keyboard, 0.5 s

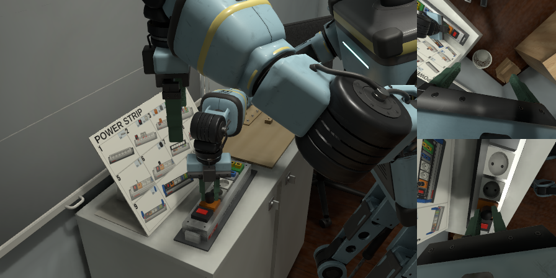R -14 674 843, -1 100 0, 100 1 2, 24. L -56 294 574, 0 100 0, 1 0 -100, 110. Base. Camera 753, -1 51 86, 100 2 0

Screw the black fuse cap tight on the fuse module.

R> q1 z15
